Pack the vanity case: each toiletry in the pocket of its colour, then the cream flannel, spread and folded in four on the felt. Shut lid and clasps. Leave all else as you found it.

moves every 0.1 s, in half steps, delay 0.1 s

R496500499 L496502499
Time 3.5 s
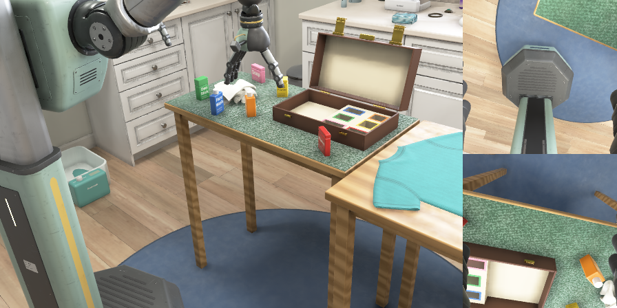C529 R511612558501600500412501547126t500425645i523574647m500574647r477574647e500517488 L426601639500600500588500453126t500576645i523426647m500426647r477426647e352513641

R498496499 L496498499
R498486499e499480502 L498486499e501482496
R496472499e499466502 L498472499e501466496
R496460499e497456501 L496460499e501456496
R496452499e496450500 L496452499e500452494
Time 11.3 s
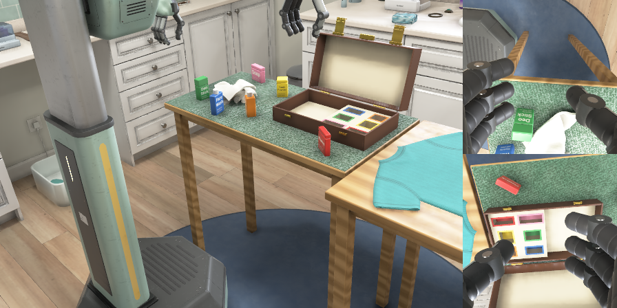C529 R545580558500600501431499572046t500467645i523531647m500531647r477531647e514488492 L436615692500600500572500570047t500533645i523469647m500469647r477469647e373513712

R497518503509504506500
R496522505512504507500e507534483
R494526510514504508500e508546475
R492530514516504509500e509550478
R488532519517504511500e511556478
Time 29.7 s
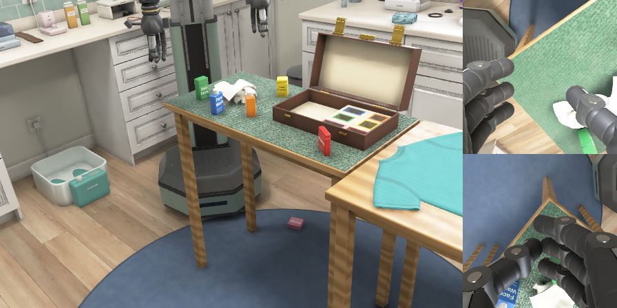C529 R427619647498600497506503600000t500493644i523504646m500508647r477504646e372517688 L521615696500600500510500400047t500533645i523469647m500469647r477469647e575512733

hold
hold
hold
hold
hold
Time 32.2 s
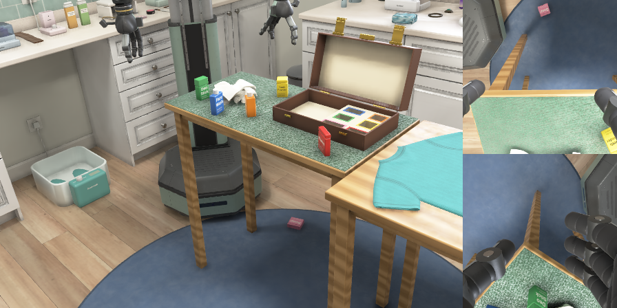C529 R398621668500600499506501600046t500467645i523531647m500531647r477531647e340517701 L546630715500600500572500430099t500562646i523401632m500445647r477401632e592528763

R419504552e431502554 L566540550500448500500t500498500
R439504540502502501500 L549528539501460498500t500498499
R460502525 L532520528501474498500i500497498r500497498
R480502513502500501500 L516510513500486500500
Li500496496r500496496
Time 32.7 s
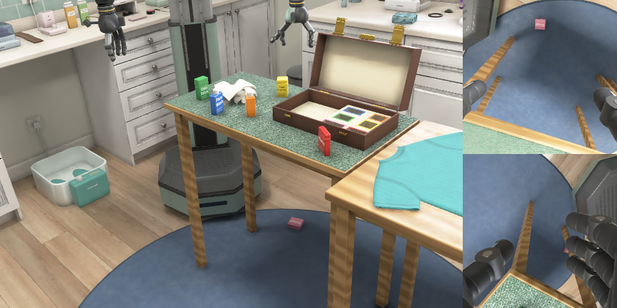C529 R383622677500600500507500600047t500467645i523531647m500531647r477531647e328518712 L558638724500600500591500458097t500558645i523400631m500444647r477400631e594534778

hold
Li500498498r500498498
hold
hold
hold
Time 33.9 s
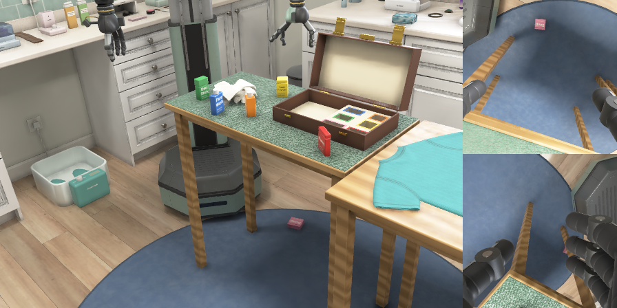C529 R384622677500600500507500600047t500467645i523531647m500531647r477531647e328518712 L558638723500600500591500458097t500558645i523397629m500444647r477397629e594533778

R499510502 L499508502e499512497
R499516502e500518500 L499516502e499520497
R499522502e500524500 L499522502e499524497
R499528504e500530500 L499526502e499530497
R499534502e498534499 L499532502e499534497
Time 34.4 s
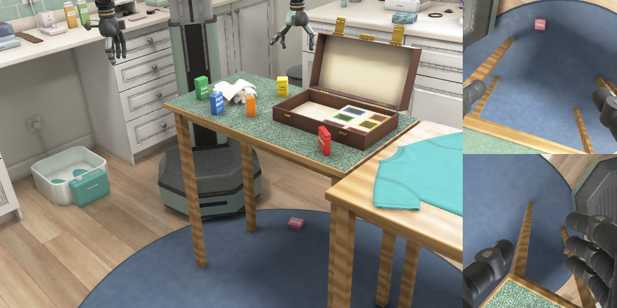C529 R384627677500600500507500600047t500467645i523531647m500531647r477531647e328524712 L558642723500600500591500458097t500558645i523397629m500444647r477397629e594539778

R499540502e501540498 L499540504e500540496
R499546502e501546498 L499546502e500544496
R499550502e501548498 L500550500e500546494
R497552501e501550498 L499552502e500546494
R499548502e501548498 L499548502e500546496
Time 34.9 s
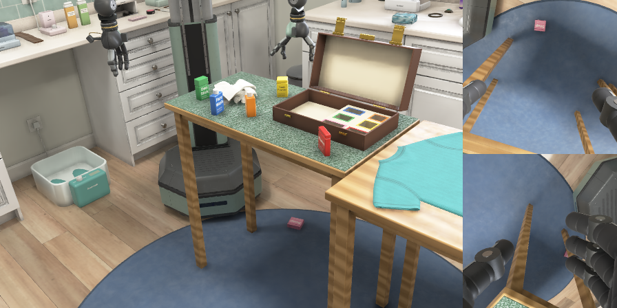C529 R384639677500600500507500600047t500467645i523531647m500531647r477531647e328536711 L558655723500600500591500458097t500558645i523397629m500444647r477397629e594551778

R499544502e501546498 L499544502e500546496
R499544502e501544498 L499544502e500544496
R499544502e501542498 L499542502e500544496
R499542502e500542500 L499540502e499544497
R499540502e500544500 L499540502e499544497
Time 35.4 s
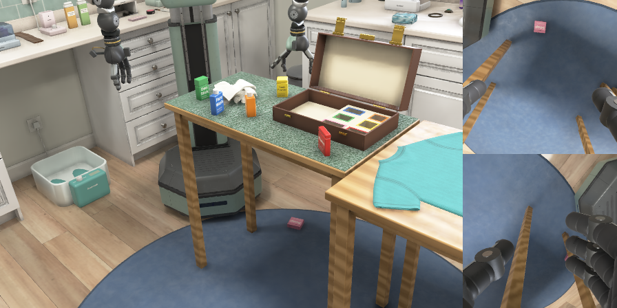C529 R384652677500600500507500600047t500467645i523531647m500531647r477531647e328549711 L558668723500600500591500458097t500558645i523397629m500444647r477397629e594564778

R499542502e500544500 L499542502e500544496
R499542502e500544500 L497542501e500544496
R499542502e500544500 L497544501e500544496
R499544502e501544498 L499544502e500544496
R499542502e501544498 L499542502e501544498
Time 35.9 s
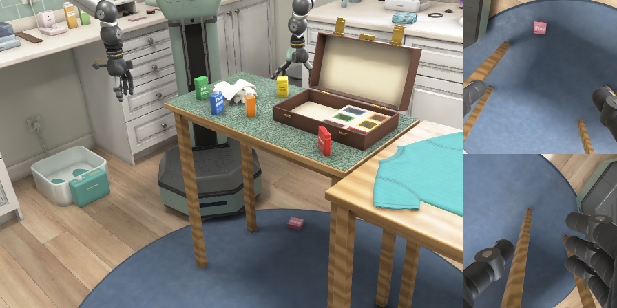C529 R384665677500600500507500600047t500467645i523531647m500531647r477531647e328561711 L558680723500600500591500458097t500558645i523397629m500444647r477397629e594576778

R499542502e501544498 L499542502e499544497
R499542502e500542500 L499540502e499542497
R497540501e500540500 L499538502e501542498
R497540501e500542500 L500540500e499542497
R499540502e501542498 L499538502e499540497
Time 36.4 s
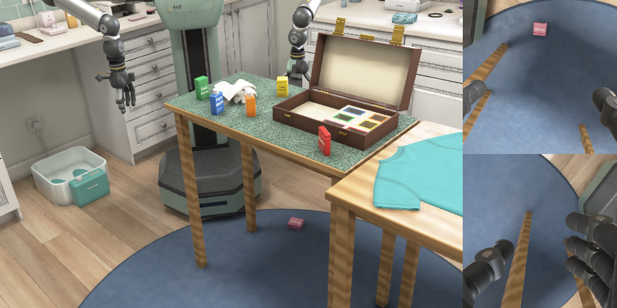C529 R383676677500600500507500600047t500467645i523531647m500531647r477531647e328573711 L558692723500600500591500458097t500558645i523397629m500444647r477397629e594588778

R499540502e501540498 L499538502e500540496
R500536500e500538500 L499536502e499538497
R499538502e500542500 L500540500e499542497
R499540502e501542498 L499542502e499544497
R499540502e501540498 L499538502e499540497
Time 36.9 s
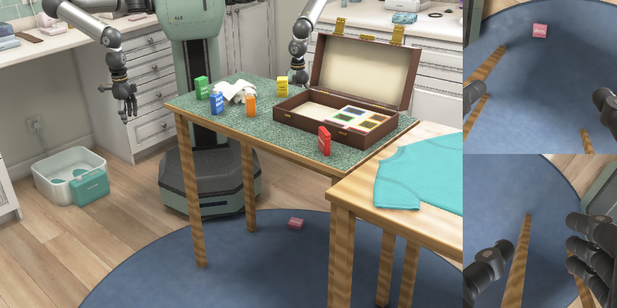C529 R383688677500600500507500600047t500467645i523531647m500531647r477531647e328584711 L558703723500600500591500458097t500558645i523397629m500444647r477397629e594599778

R499538502e501538498 L499536502e500536496
R500534500e501536498 L499534502e500534496
R500532500e500534500 L499532502e499534497
R499538502e501538498 L499536502e499538497
R499536502e500538500 L500536500e499538497
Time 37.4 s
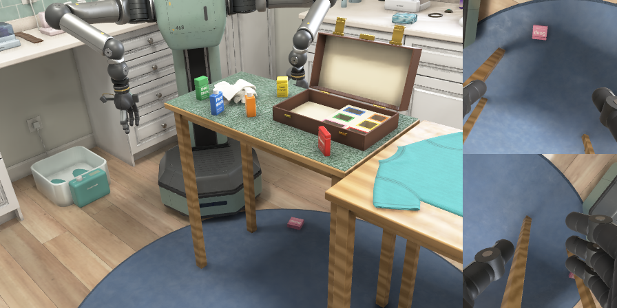C529 R384698677500600500507500600047t500467645i523531647m500531647r477531647e328595711 L558714724500600500591500458097t500558645i523397629m500444647r477397629e594609778

R499538502e500538500 L499538502e500540496
R499540502e500540500 L498538499e499542497
R499540502e501542498 L499540502e499544497
R499538502e501540498 L499538502e499540497
R499538502e501538498 L499538502e500536496
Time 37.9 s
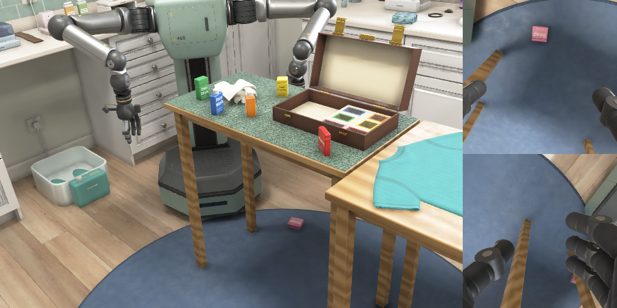C529 R384709677500600500507500600047t500467645i523531647m500531647r477531647e328606711 L558725724500600500591500458097t500558645i523397629m500444647r477397629e594621778

R500534500e500536500 L500534500e500534496
R500534500e500538500 L500534500e501538498
R499534502e499540502 L499532502e499544502
R499528502e499534502 L499528502e501540503
R499520502e500524500 L500520500e500528500
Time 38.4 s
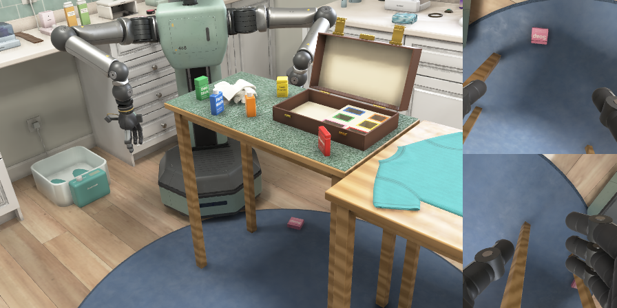C529 R384719677500600500507500600047t500467645i523531647m500531647r477531647e328616712 L558735724500600500591500458097t500558645i523397629m500444647r477397629e594631778

R499516502e501516498 L499514502e499516497
R500508500e501510498 L499508502e500506496
Re501506498
hold
hold
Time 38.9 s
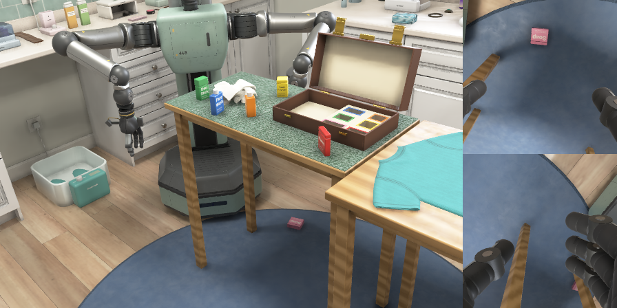C529 R384722677500600500507500600047t500467645i523531647m500531647r477531647e328618712 L558737723500600500591500458097t500558645i523397629m500444647r477397629e594634778

hold
R499504502 L499504502
R499510502e501508498 L499510502e499510497
R499518502e500518500 L499516502e501520498
R500524500e500526500 L499524502e501528498
R500532500e500534500 L500530500e501534498
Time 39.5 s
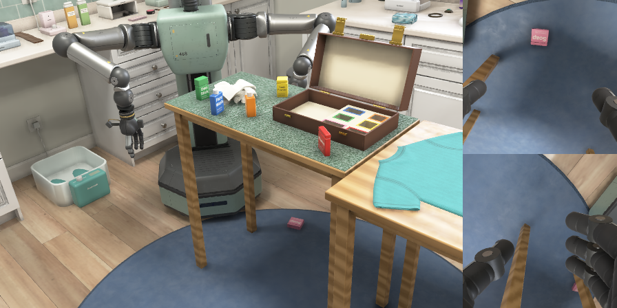C529 R384725677500600500507500600047t500467645i523531647m500531647r477531647e328622712 L558740724500600500591500458097t500558645i523397629m500444647r477397629e594637778

R499540502e500540500 L500538500e499540497
R499546502e500546500 L500546500e499548497
R500550500e501550498 L499552502e500548496
R500558500e501554496 L499558502e499548493
R499556502e501552498 L498554499e500546494
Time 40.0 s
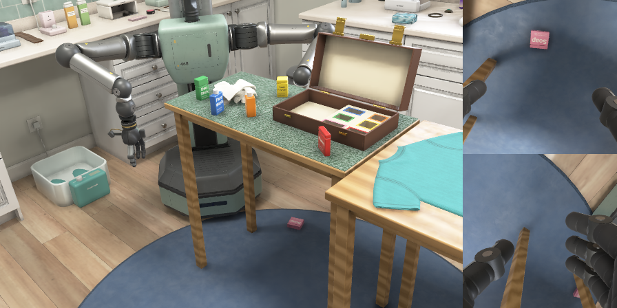C529 R384738677500600500507500600047t500467645i523531647m500531647r477531647e328635711 L558753724500600500591500458097t500558645i523397629m500444647r477397629e594650778

R499544502e500546500 L500544500e499546497
R499538502e500542500 L500538500e500544500
R499540502e500542500 L499540502e501542498
R500542500e500542500 L500540500e501542498
R500544500e500544500 L500542500e501544498
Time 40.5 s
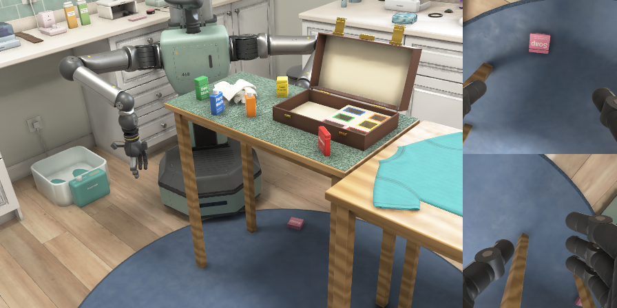C529 R384751677500600500507500600047t500467645i523531647m500531647r477531647e328647711 L558766723500600500591500458097t500558645i523397629m500444647r477397629e594662778

R500544500e500544500 L499544502e501546498
R499542502e500544500 L499544502e499544497
R497544501e500546500 L499544502e499544497
R500544500e500546500 L500542500e499546497
R500544500e500546500 L500542500e501546498
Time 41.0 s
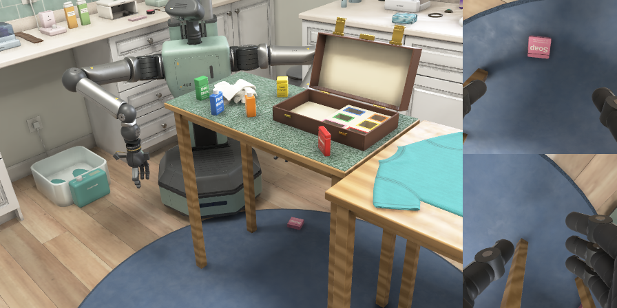C529 R383763677500600500507500600047t500467645i523531647m500531647r477531647e328660711 L558779724500600500591500458097t500558645i523397629m500444647r477397629e594675778

R499546502e500546500 L499546502e499546497
R499544502e500544500 L500544500e499544497
R500542500e500544500 L500542500e501544498
R500544500e500546500 L499544502e501546498
R499544502e500546500 L499544502e501546498
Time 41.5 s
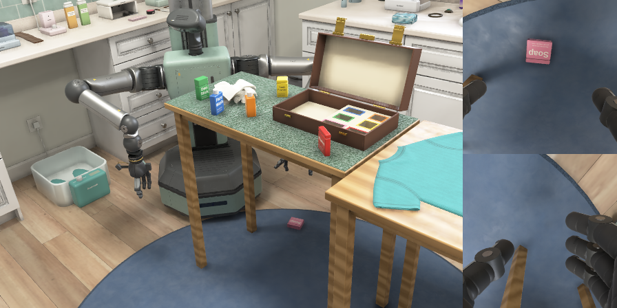C529 R384776677500600500507500600047t500467645i523531647m500531647r477531647e328672711 L558791723500600500591500458097t500558645i523397629m500444647r477397629e594687778

R499542502e500544500 L500542500e501544498
R500542500e500544500 L500542500e501544498
R500544500e501546498 L499544502e501546498
R500546500e501546498 L500544500e499546497
R500542500e500542500 L500540500e501542498
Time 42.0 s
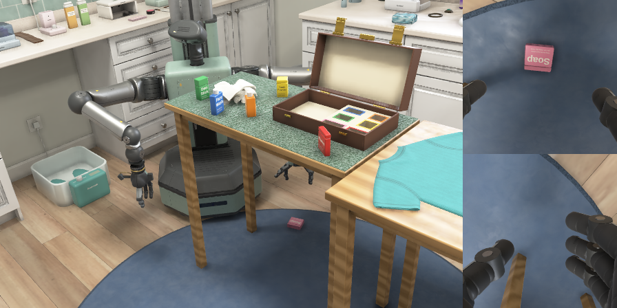C529 R384788677500600500507500600047t500467645i523531647m500531647r477531647e328685711 L558804724500600500591500458097t500558645i523397629m500444647r477397629e594700778

R499536502e499540502 L500534500e500542500
R499524502e499532504 L500524500e501538503
R500518500e500524500 L499518502e499524504
R500510500 L500510500e499512497
Le500502496
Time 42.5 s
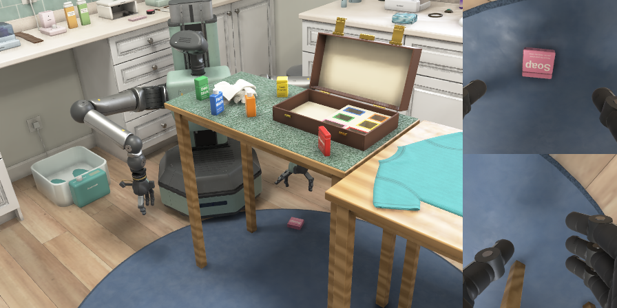C529 R384796677500600500507500600047t500467645i523531647m500531647r477531647e328692712 L558811724500600500591500458097t500558645i523397629m500444647r477397629e594708779

hold
L499500502
hold
hold
L495514491506500496500t500497500m500503500
L490530481514502493500i500501501m500504500r500501501
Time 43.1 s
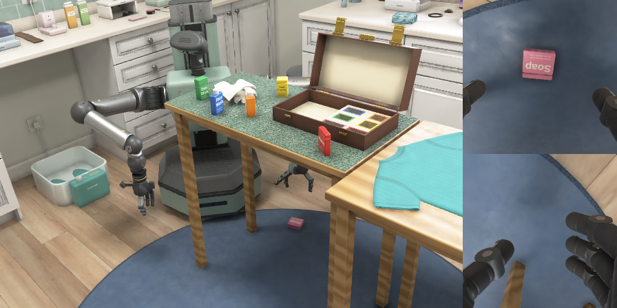C529 R384796677500600500507500600047t500467645i523531647m500531647r477531647e328692712 L558812724500600501591500458097t500558645i523397629m500444647r477397629e594708775

L487550469522502489500t500490501i500504504m500515501r500504504
L484568459530502484500t500498500i500500501m500502500r500500501
L481580451535502482500t500495500i500501501m500508500r500501501e422546320
L478584448537502483500t500502499i500499499m500494499r500499499
L476580452535502484500t500502500i500498498r500498498
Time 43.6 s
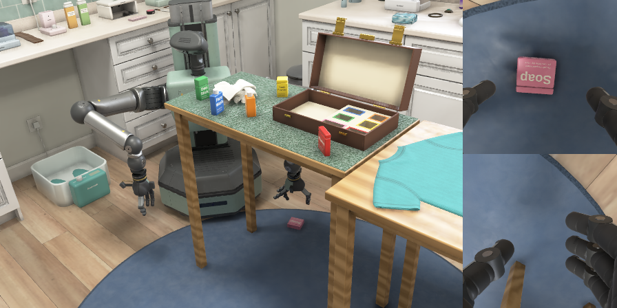C529 R384796677500600500507500600047t500467645i523531647m500531647r477531647e328692712 L554830713513595527590500456082t500552645i523399631m500453647r477399631e576716732

L479570455530502484500
L484552465520502487500
L490532477512502492500m500499500
L496514488
L500504496501500498500
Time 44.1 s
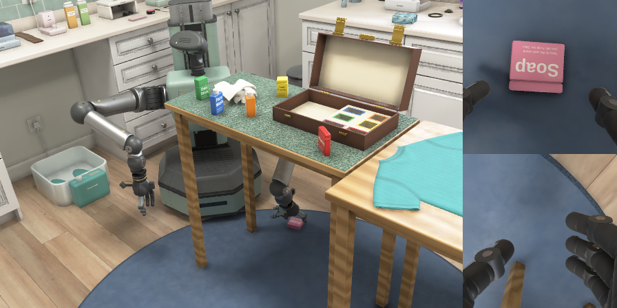C529 R384796677500600500507500600047t500467645i523531647m500531647r477531647e328692712 L549845705524585547589500455090t500555645i523399631m500447646r477399631e554730714

hold
L500498500
hold
hold
L501500498
hold
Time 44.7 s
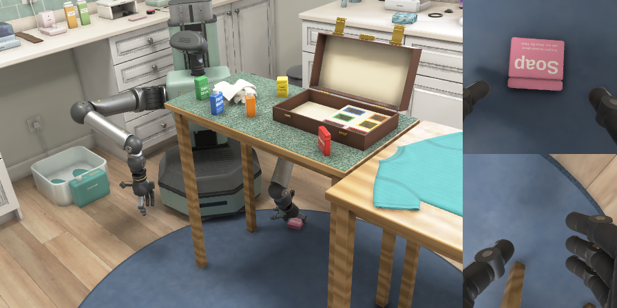C529 R383796677500600500507500600047t500467645i523531647m500531647r477531647e328692712 L549845705524585547589499455090t500555645i523399631m500447646r477399631e553730714

hold
hold
L501510507t500496500i500498498m500504500r500498498
L505522515t500495500m500506500
L507528520
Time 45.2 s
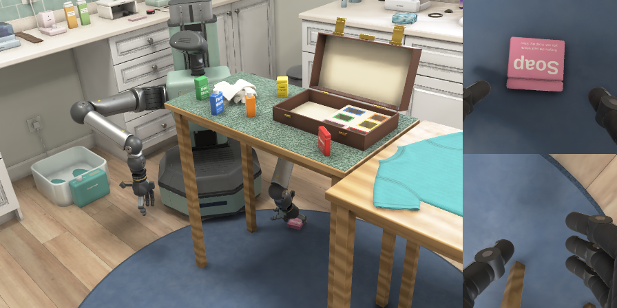C529 R383796677500600500507500600047t500467645i523531647m500531647r477531647e328692712 L550847706524585547589499455085t500552645i523400631m500450646r477400631e553731714

L506532522m500504500
L506530517t500498500
L507524516m500502500
L506520513t500499500
L504518510t500497500i500498498m500508500r500498498
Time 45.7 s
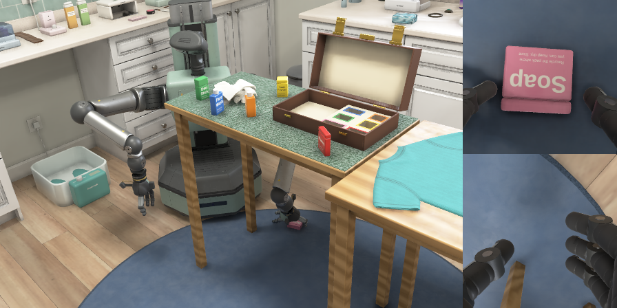C529 R384796677500600500507500600047t500467645i523531647m500531647r477531647e328692712 L552855710524585547589499455079t500550645i523400631m500454646r477400631e553736716

L504510506t500499500m500501500
Lt500499500m500502500
L500498500t500499500i500496496m500497500r500496496
Li500496496r500496496
Li500497497m500502500r500497497
Lt500496500m500505500
Lt500495500
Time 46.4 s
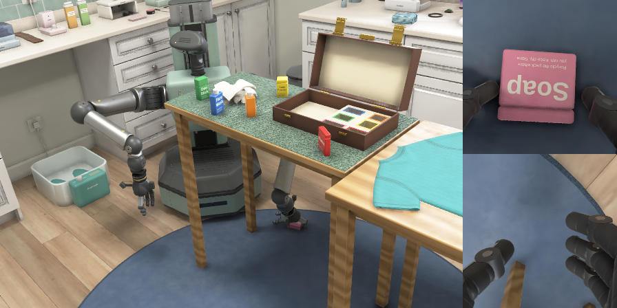C529 R384796677500600500507500600047t500467645i523531647m500531647r477531647e328692712 L552856711524585547589499455074t500548645i523401632m500456646r477401632e553737717

Lm500505500
Lm500505500
Lt500496500m500505500
Lt500496500m500505500
Lt500499500m500501500
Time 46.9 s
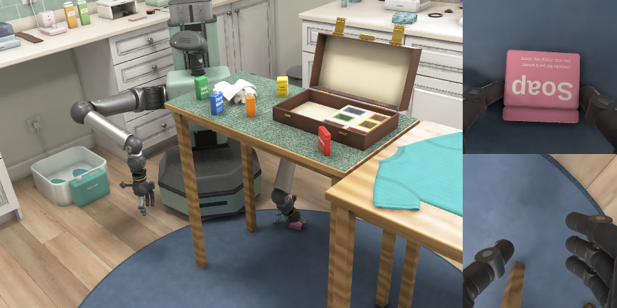C529 R384796677500600500507500600047t500467645i523531647m500531647r477531647e328692712 L552856711524585547589499455062t500543645i523401633m500463646r477402633e553737717

Lt500493499i500498498m500512498r500498498
Lt500485498i500501501m500523495r500501501
Lt500479497i500504503m500531492r500504503
Li500506504r500506504
Lt500478496i500506505m500531492r500506505
Li500507504r500507504
Li500507504r500507504
L500496500i500507504m500531491r500507504
L500484500i500507504r500507504
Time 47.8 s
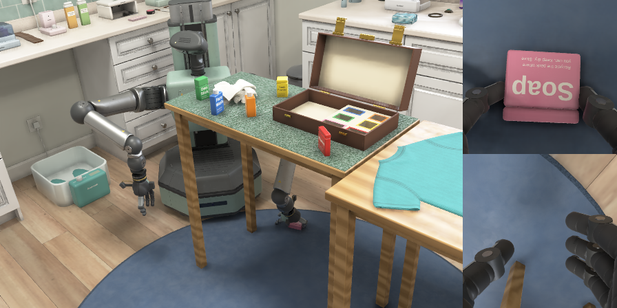C529 R384796677500600500507500600047t500467645i523531647m500531647r477531647e328692712 L552856711524585547589500455060t500541645i523413640m500464646r477411639e553737717

L502466501i500507504r500507504
L501448503495500502500i500506503r500507504
L502434505489500506500
L506424511478500511500e583428551
L509420516471500514500i500502501r500502501
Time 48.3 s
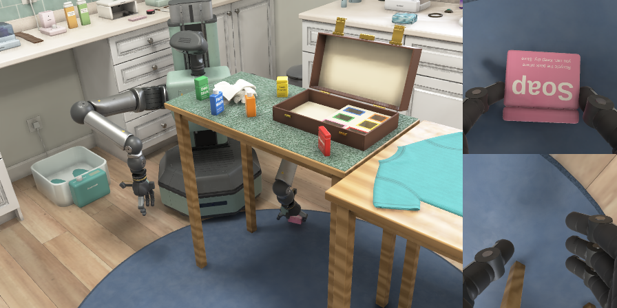C529 R384796677500600500507500600047t500467645i523531647m500531647r477531647e328692712 L552844712522588541589499455060t500541645i523421644m500464646r477420644e568724724

L508422518467500519500
L505424519464500520500
L505422519462500519500
L506422517462500519500
L508426518465500518500
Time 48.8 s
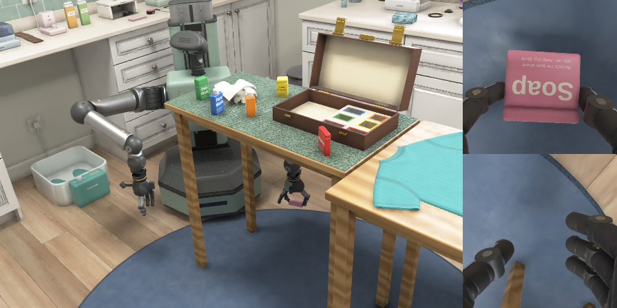C529 R384796677500600500507500600047t500467645i523531647m500531647r477531647e328693712 L554823716505599509589499455060t500541645i523422645m500464646r477421645e591710761

L508430518467500517500
L506446513473500513500
L504464510484500509500
L502482505491500505500
L501494503
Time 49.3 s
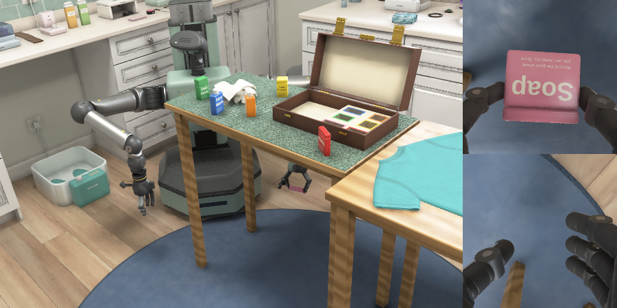C529 R384796677500600500507500600047t500467645i523531647m500531647r477531647e328693712 L556808719493599485589499455060t500541645i523422645m500464646r477421645e594709790

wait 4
L499498502
hold
hold
hold
R500498500
R500494500e500494500 L499494502e501496498
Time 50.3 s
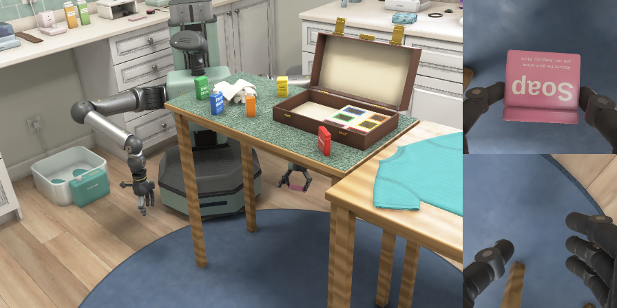C529 R384796677500600500507500600047t500467645i523531647m500531647r477531647e328692712 L556808719493598484589499455060t500541645i523422645m500464646r477421645e594709790

R500486500e500486500 L499486502e501488498
R500478500e500480500 L500478500e501480498
R499474502e500474500 L500472500e501474498
R499468502e500470500 L500466500e500472500
R500462500e497468501 L500460500e500470500
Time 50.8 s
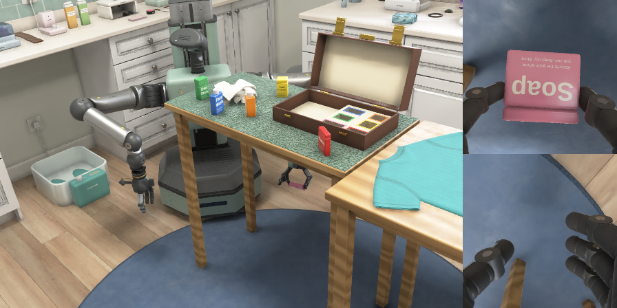C529 R384791677500600500507500600047t500467645i523531647m500531647r477531647e328687712 L556803719493598484589499455060t500541645i523422645m500464646r477421645e594704790

R500458500e497466501 L500458500e500468500
R499460502e500464500 L500460500e500466500
R500464500e500466500 L500464500e501466498
R500468500e501468498 L499468502e501468498
R499472502e501470498 L499470502e499470497
